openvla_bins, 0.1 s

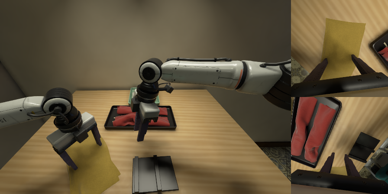R -27 143 446, -18 84 51, 31 54 -78, 41. L -233 225 447, 0 82 57, 53 -48 70, 100. Base. Head 0 34. Camera 452, 0 -82 -57

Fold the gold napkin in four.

128 128 128 128 128 128 82 128 128 128 128 132 131 200 128 128 128 128 128
